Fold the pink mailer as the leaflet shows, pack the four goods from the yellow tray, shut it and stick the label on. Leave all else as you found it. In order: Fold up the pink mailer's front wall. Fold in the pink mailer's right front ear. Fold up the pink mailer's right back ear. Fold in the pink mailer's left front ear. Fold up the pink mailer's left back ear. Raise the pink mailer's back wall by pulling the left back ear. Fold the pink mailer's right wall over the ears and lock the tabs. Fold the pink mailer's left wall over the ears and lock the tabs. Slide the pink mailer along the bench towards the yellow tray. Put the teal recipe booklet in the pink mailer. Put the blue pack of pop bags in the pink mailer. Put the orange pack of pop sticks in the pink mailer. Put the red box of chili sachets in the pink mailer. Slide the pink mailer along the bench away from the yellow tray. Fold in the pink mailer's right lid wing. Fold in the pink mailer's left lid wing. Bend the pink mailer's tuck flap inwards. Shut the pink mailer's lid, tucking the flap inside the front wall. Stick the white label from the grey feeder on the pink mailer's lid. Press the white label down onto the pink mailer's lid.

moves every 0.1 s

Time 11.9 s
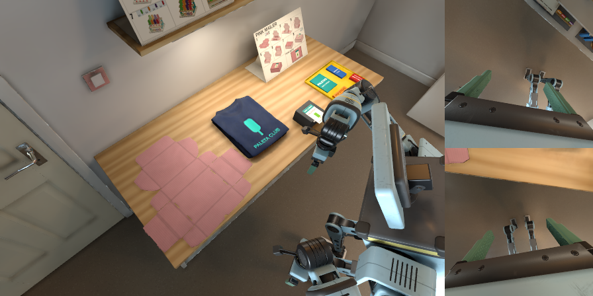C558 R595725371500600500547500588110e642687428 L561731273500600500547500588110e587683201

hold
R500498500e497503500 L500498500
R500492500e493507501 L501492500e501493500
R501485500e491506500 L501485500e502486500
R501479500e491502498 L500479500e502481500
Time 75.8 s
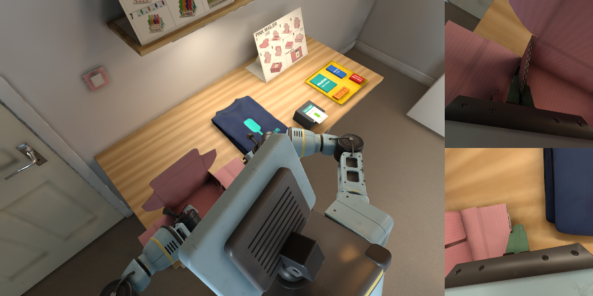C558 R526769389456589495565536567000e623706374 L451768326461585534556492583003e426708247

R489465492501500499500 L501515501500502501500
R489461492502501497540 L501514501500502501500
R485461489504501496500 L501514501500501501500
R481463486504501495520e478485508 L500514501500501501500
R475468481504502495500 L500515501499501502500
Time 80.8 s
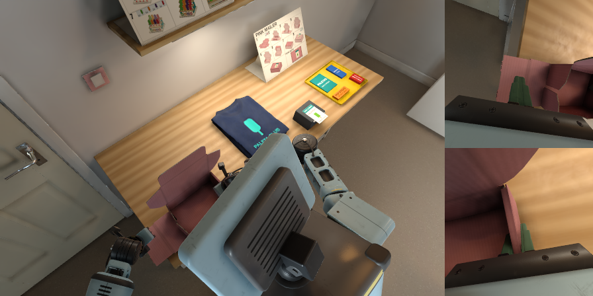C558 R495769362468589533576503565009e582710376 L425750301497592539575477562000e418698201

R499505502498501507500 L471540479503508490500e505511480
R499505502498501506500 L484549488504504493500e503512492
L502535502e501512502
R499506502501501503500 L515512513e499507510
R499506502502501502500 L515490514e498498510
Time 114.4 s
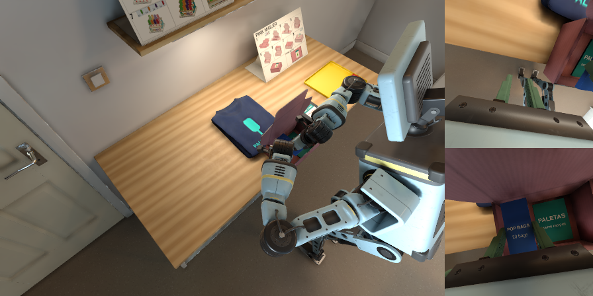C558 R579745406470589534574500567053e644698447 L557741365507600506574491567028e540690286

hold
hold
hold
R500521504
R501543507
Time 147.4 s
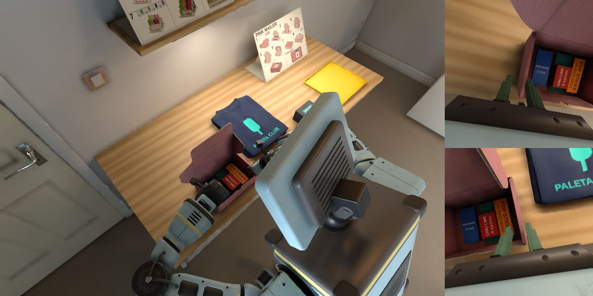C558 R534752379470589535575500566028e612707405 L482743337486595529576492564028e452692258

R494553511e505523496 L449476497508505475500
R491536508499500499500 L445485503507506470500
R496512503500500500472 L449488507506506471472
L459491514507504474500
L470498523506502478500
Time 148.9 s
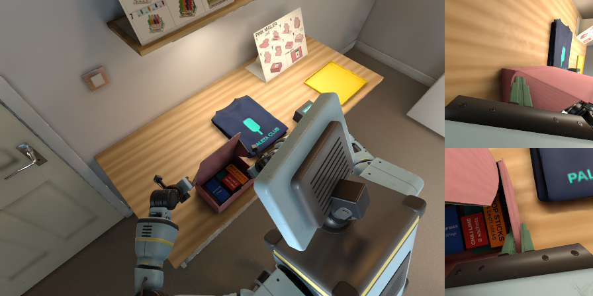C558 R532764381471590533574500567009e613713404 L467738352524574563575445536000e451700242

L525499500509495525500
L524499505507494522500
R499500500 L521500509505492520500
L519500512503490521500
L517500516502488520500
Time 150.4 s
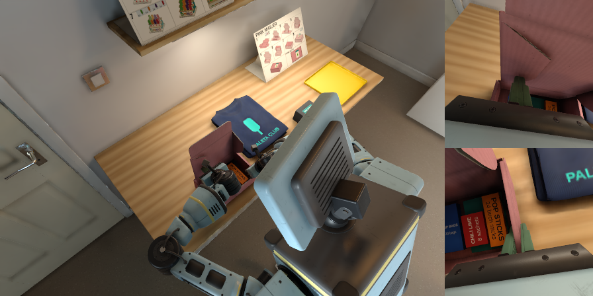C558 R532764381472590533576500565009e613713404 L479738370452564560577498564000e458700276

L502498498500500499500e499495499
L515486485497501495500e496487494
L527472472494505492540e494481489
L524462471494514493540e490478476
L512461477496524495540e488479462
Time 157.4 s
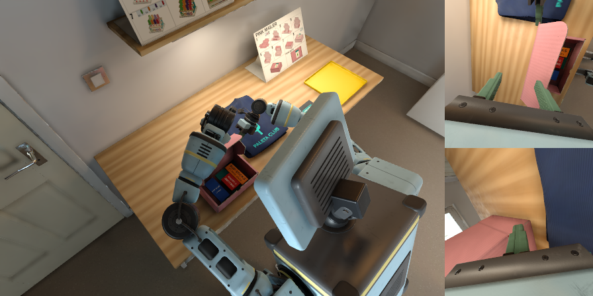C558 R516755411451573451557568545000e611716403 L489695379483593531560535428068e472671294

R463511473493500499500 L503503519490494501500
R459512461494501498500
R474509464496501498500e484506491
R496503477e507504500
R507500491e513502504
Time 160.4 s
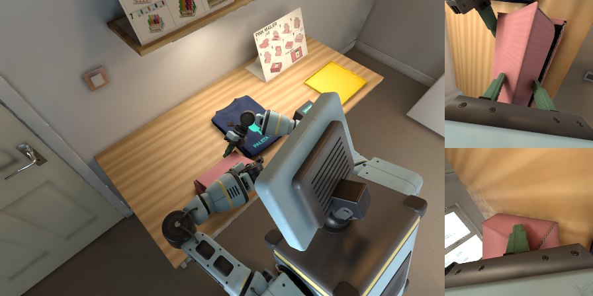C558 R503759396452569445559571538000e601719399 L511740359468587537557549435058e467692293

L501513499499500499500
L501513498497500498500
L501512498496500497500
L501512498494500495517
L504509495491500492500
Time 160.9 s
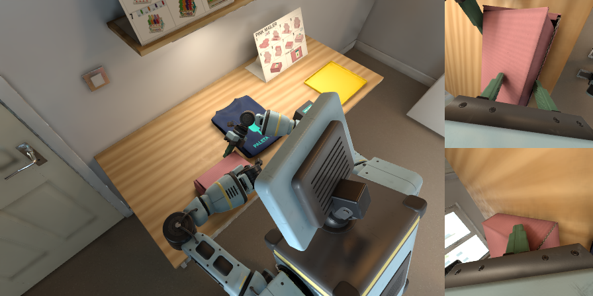C558 R503759395452569445559571538000e601719399 L513747357473591531560541431069e467695293

L507506491489500490523
L508507491489500490500
L507511492489500491500
L505512495492500493500
R500500500 L502512498495500495500
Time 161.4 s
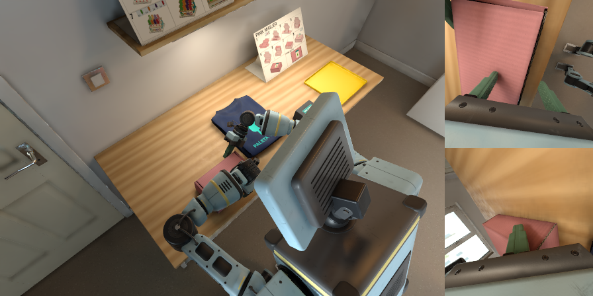C558 R503759395453569445559571538000e601719399 L516751354488598515565519426085e467699292

L500511499497500498500
L500509499
L500505500
L500503500
hold
hold
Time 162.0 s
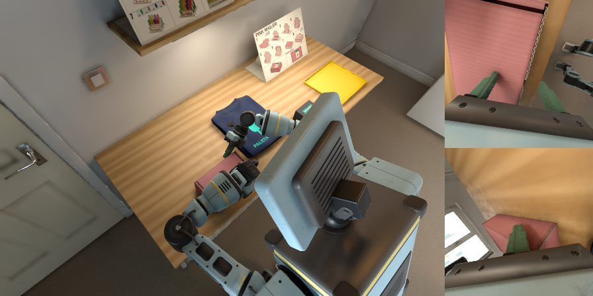C558 R503759395453569445559571538000e601719399 L516754354488598514565518426085e467701292

R507479516507497500500 L496483500499495496500e496490497
R516458530515493500500 L491465501499488492460e492483492
R528450533522490500500 L486466502500477487460
R539459528527488500536 L483481501500468482460
R551474525530487499500 L480490501500464479460
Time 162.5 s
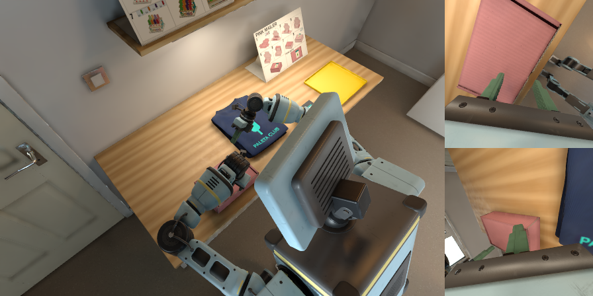C558 R515741408459583463552555565000e610706405 L511742354503599512586504450054e463698287

R560487521530486499500 L478491501501464478460
R565496519530486499500e563486507 L478492501501464478461e486510469
R565499518529487499500e566487501 L479492501501464479500
R565500517529487499500 L479491502500464479500
R565500517529487499500 L478491502500464479500
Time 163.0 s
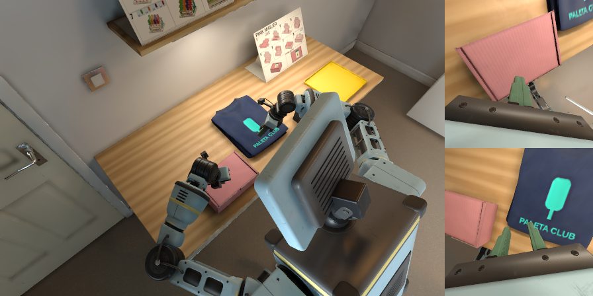C558 R549737418464593504532508594036e644699407 L499737355531592525593465514000e456704270

R565501517528487499500 L479492501501464479500
R565501518528487499500 L481492501501466480500
R565500518529487499500 L488495501500479488500
R565500518529487499500 L495498501500493496500
R565500518528488499500 L500500501
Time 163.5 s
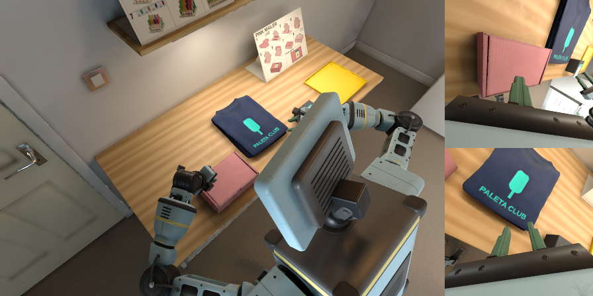C558 R584737427460581543508456589036e682694390 L491734355539582542564443551000e454708259

R565500518528488499500e559476439
R564499518529487500500e549476435
R564498518529487500500e539481435
R565498518529488499500e530492439 L500500500
R564498517528488499500e525513441
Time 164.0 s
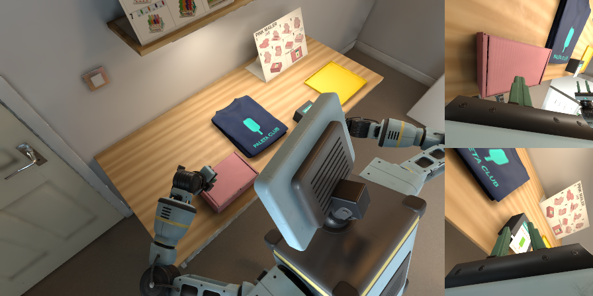C558 R615737436449554567491419559036e706683356 L491734355539582542564443551000e454709259

R564498516528487500500
R559500515526487500500
R536502508516492499500
hold
R499500500
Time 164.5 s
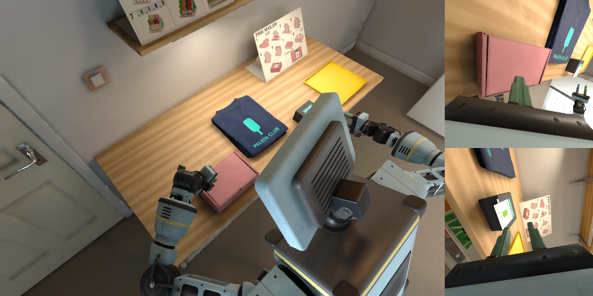C558 R642737442436526572482403519036e711698338 L491734355539582542564443551000e454708259

hold
R499503501500500501500
R493518503
R486533506
R479536515
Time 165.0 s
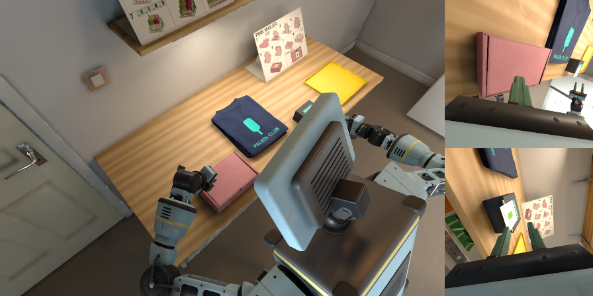C558 R639745443435525572483403519036e710705341 L491734355539582542564443551000e454709259

R475528521
R480516519
R487507513
R494502506
hold
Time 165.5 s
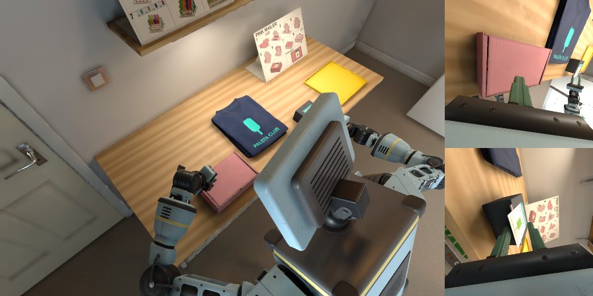C558 R630753452435525572483403519036e705714351 L491734355539582542564443551000e454708259

R500500500
R500500500500500500464
hold
hold
hold
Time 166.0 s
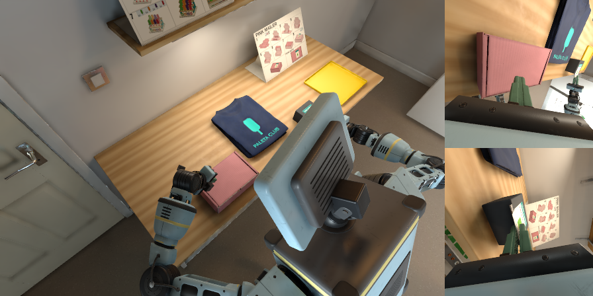C558 R630753452435526572483403519000e705714351 L491734355539582542564443551000e454709259

hold
hold
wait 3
R500500499
hold
hold
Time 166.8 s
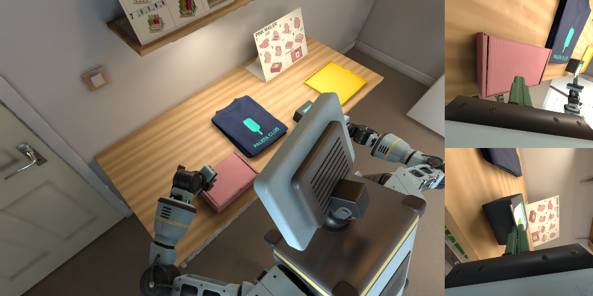C558 R630753452435526572483403519000e705714351 L491734355539582542564443551000e454709259

R504498495
R510496488
R523491474
R528484464
R507476470499500499500
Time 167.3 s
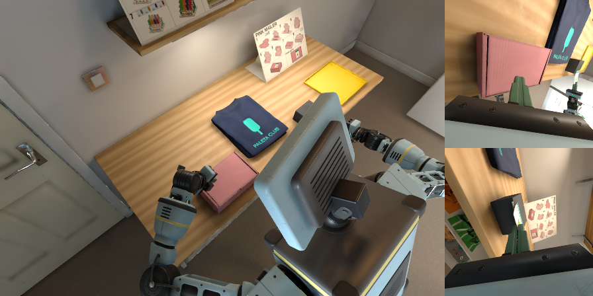C558 R639748440436526572483403520000e710709339 L491734355539582542564443551000e454709259

R477470485498500498500
R455471500497499497500
R446474509496499497500
R441477510497500498500
R438479505497500498500
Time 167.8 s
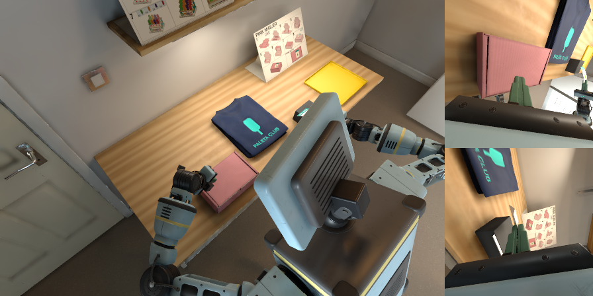C558 R613733441437533570478406525000e707696354 L491734355539582542564443551000e454708259

R438485492497500497500
R439492481497500497500
R439495477497501497500
R438496477497501497500
R436498478497500497500
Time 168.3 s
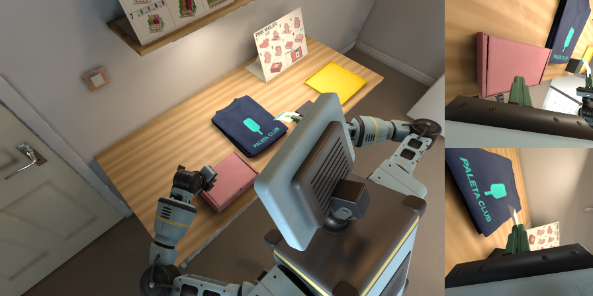C558 R579729431439541568473409531000e691693382 L491734355539582542564443551000e454708259

R436498477497500498500e439495552
R440498472497500498500e435491545
R446497467497500497500
R450498461497500497500
R454498458497500497500
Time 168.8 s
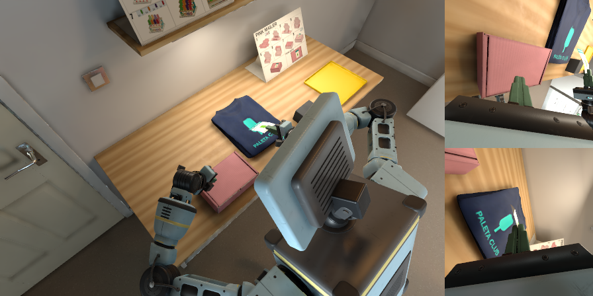C558 R552728417441547566469412535000e656690404 L491734355539582542564443551000e454708259

R458498453497500497500e427491515
R462498448497500497500
R463497447497500497500
R462498448496500497500
R459498451496500497500e427496487
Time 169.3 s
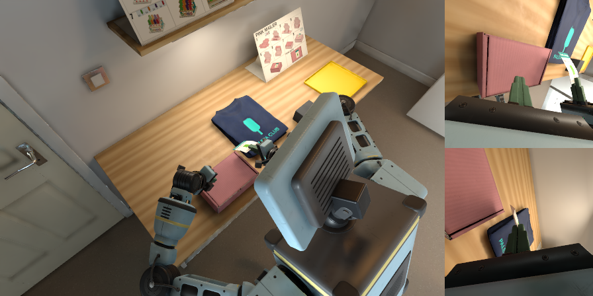C558 R528727387445555563464416541000e616688408 L491734355539582542564443551000e454708259

R457498454497500497500e431495481
R455498456497500497500e434497474
R458498459497500498500e443500472
R474499474498500499500e466501482
R491499491 Le499498499
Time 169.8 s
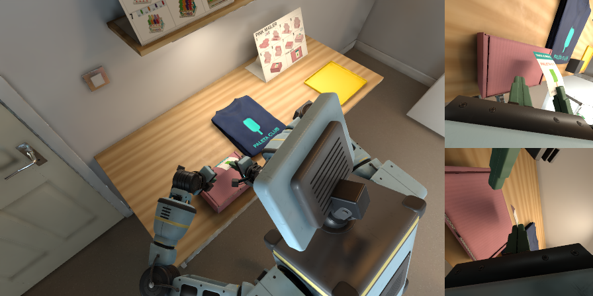C558 R509726369447559561461420545000e585687396 L491734355539582542564443551000e454708259

hold
hold
hold
hold
R502517498499500499500
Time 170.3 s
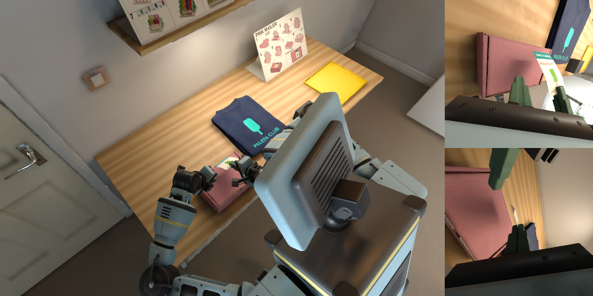C558 R509726369447559560461420545000e585686396 L491734355539582542564443551000e454708259

R505533495498500498500
R508538491
R510534488500500500500 L501501502
R510531489502500502500 L507508513499500501500
R509527491503500503500 L513516524499500503500
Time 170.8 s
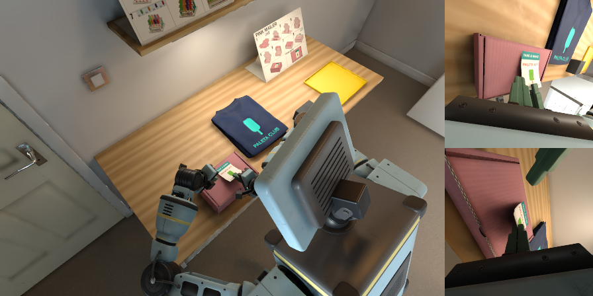C558 R514745363447559561461419545000e583698395 L493736359538583541565444551000e454708262

R506522494504500503500e494512495 L516520531499500504500
R503515497503500503500 L516520531498499504500
R501507499502500502500 L516519530498499504500
L515519528499500504500
L510518518
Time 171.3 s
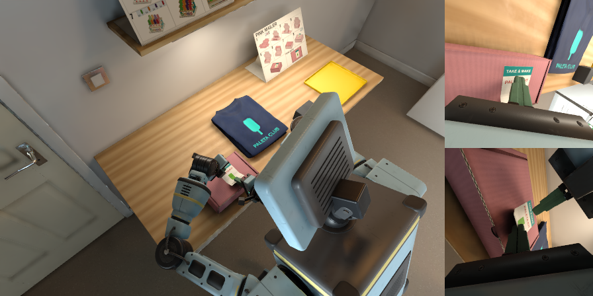C558 R515750362445555563464416541000e582702393 L501746374533586539568450553000e461711279

L503515506
L499511500
L499507500
L499506500
hold
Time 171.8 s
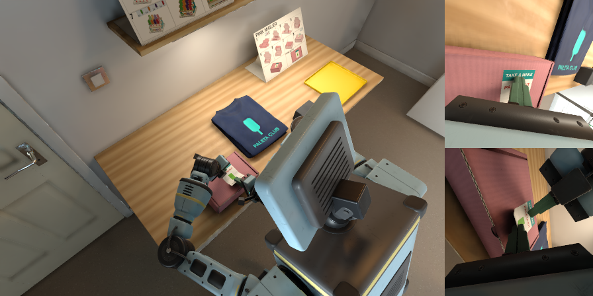C558 R515750362445555563464416541000e582702393 L502750375533586540568449553000e463713280

L499506500
hold
R500500500500500500513
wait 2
R500501499
hold
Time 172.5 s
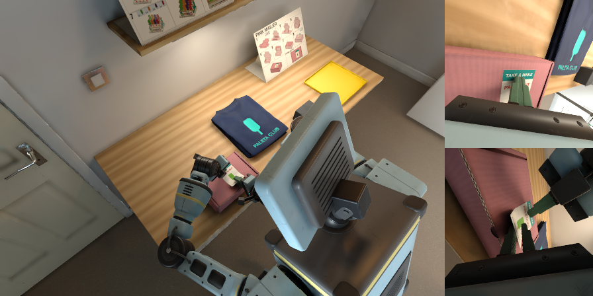C558 R515750362445554563464416541012e581702393 L502750376533586540568449553000e463713280

hold
R501500498
R507494492
R514487489497499499500
R523475502488497497500
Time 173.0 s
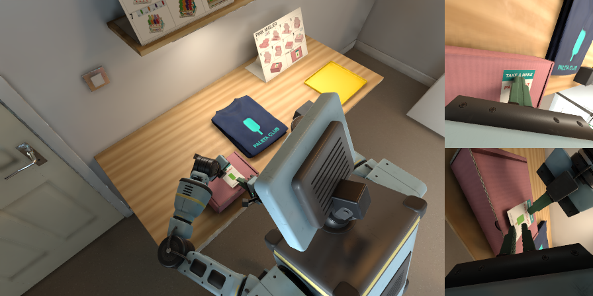C558 R518747359445556562463417542013e582701393 L502750376533586540568449553000e463713280

R531466519478496496500e562477537 L500504499
R535464532474496495500e584474539 L502498497e497494498
R535468538475497494540e591479529 L506491493
R532474543478499494540e587485517 L513492485
R531481548480500494540e579491506 L516499480
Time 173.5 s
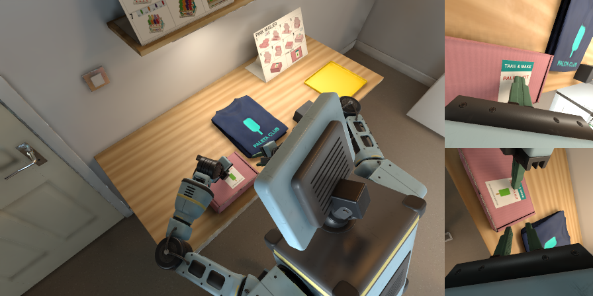C558 R537730378450582527453448572035e622690408 L506748371532586539568450553000e461711279

R530484553481501493540e567494499 L511508486
R528486550483501493540e552496496 L504512495
R517492531489501496533e526497496 L500510500
L500504500
L502497497
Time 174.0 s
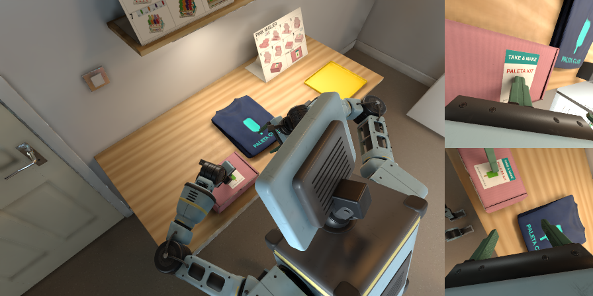C558 R547725394456589510451467581090e644688407 L508750369532586540568450553000e461713276

L506491493
R501500500 L513492486
L518498480
L513508485
L504513495
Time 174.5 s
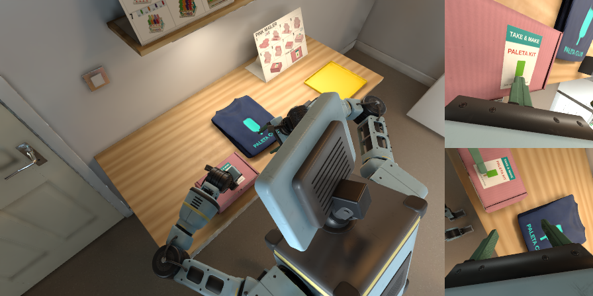C558 R547725394456589510451467581090e644688407 L514749362532586540569450553000e459713273

L500510500
hold
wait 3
R499501501
hold
hold
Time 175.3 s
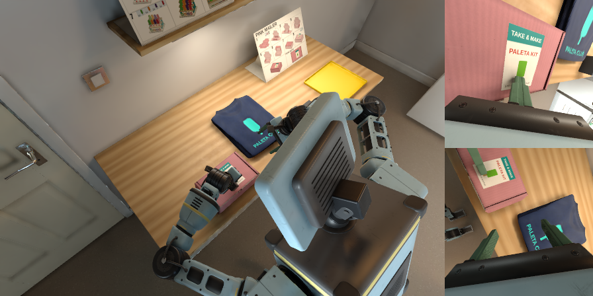C558 R547725394457589510451467581090e644688407 L514751362533586540568450553000e459714273

hold
L493484494499499504500
L484466487498498507540
L474462478499498509540
L467473470499499508540
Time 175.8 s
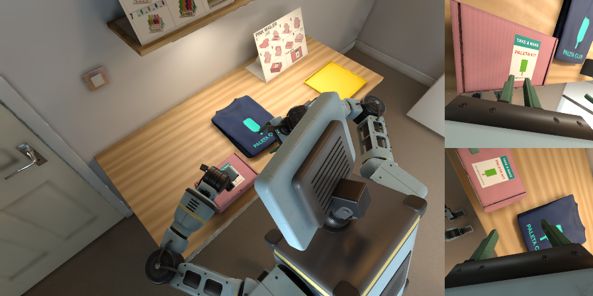C558 R547725395456589510451467581090e644688407 L506739354523589539572458555027e456707269

L463479467498499508540e486478465
L461480467498499508540
L462480466498499508540
R500500500 L462480466499499508527
L462481466498499508500
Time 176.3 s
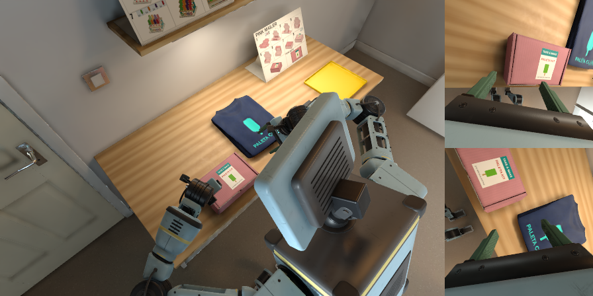C558 R547725394456589510451467581090e644689407 L485728336508592537576470558090e451698249

L465482468498499507500
L479489480499500505500
hold
L499500501
hold
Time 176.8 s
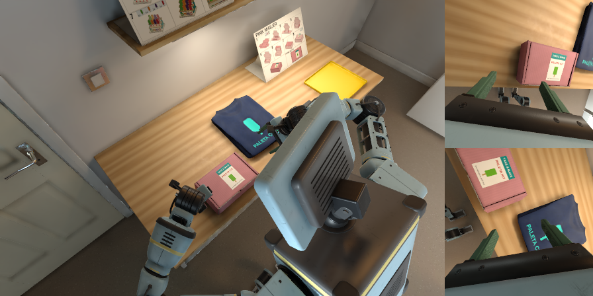C558 R547725394457589510451467581090e644689407 L477724329503593536577475558090e450695240

hold
hold
hold
hold
hold
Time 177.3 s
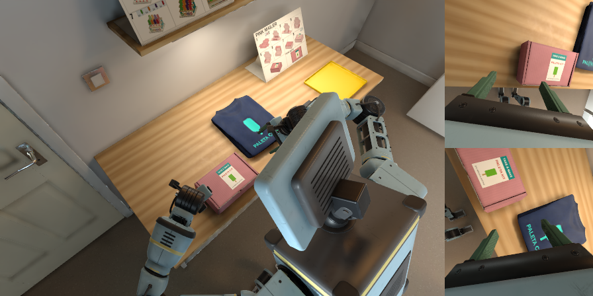C558 R547725394457589510451467581090e644689407 L477724329503593536577475558090e450695240

hold
hold
hold
hold
hold
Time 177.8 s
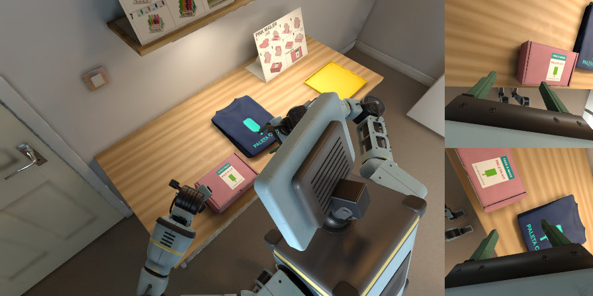C558 R547725394457589510451467581090e644689407 L477724329503593536577475558090e450695240

done
